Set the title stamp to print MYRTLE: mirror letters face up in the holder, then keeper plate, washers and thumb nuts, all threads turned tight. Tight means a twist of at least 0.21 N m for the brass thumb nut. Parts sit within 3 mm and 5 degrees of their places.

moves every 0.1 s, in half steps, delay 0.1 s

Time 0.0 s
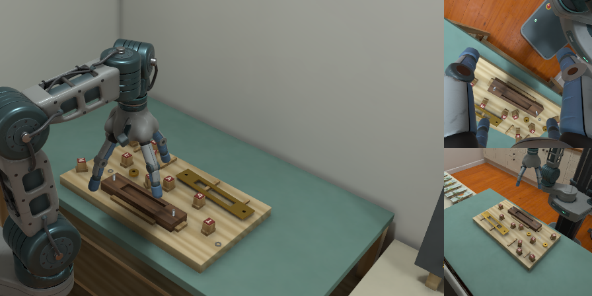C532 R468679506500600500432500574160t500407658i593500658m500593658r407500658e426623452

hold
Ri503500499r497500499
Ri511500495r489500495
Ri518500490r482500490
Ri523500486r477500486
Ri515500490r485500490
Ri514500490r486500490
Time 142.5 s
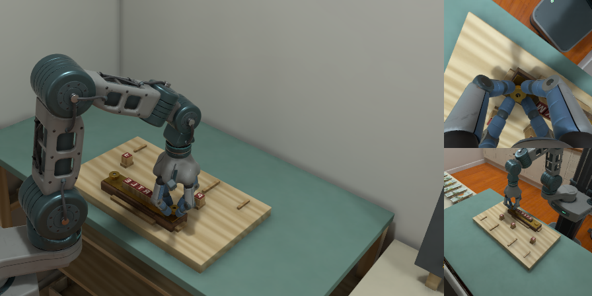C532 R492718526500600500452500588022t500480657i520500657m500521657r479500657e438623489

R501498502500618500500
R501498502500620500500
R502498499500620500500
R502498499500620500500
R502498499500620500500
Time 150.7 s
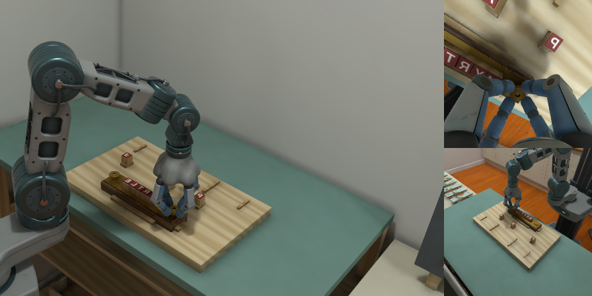C532 R492719527500600500547500412023t500479657i521500657m500521658r479500657e431624504

R500500500500620500500
R500500500499618498500
R500500500499618498500
R500500500500620500500
R502500499500608500500t500504498i493500497m500492496r507500497
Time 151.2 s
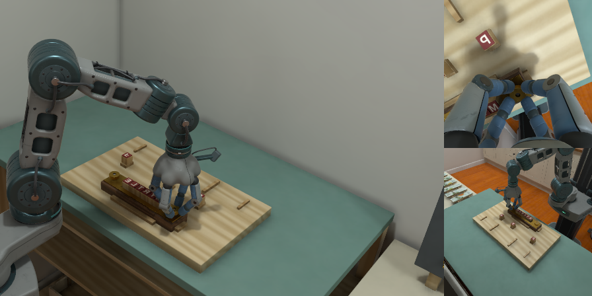C532 R492719526500600500443500418023t500479657i521500657m500521658r479500657e429624507

R500498500500586500500t500501500i501500500m500500499r499500500
R500500500500556500500t500498500i502500500m500502500r498500500
R500500500500526500500t500497500i503500500m500502500r497500500
hold
Ri501500500m500501500
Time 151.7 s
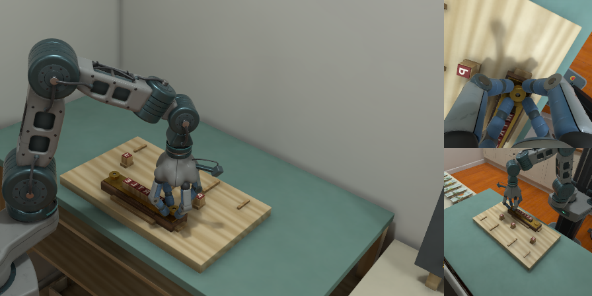C532 R492719526500600500413500451029t500476657i524500657m500524658r475500657e429624508

hold
R500500500500494500500i501500500m500502500
R500498500500472500500t500499500
R500496500500446500500i502500500r499500500
R499496498500416500500t500499501i501500501
R499496498500392500500
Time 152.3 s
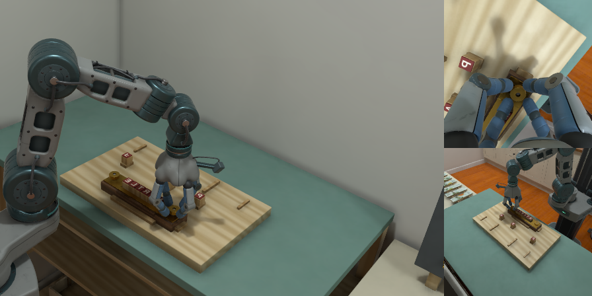C532 R492718527500600500430500429031t500475657i525500657m500526658r475500657e429624507

R500496500500382500500
R501498502500382500500
R500500500500382500500
R502500499500380500500
R502500499500380500500
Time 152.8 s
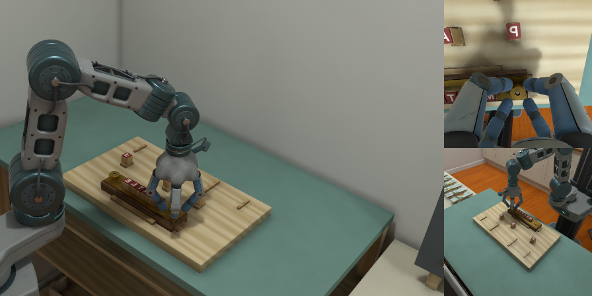C532 R492718526500600500529500404032t500475658i526500658m500526658r474500657e430623504

R500500500500380500500
R498500501501380502500
R500500500501382502500
R502500499500382500500
R500500500500380500500
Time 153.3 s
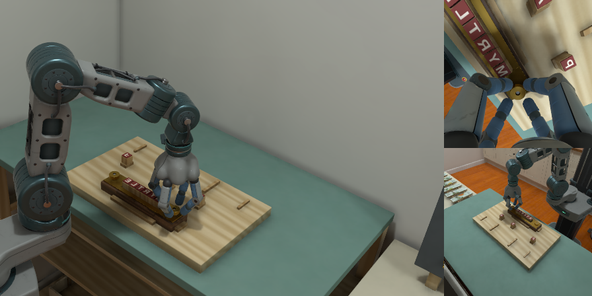C532 R493718526500600500598500482032t500475658i526500658m500526658r474500657e432623500

R498500501500380500500
R500500500500382500500
R500500500500382500500
R500500500500380500500
R500500500500380500500
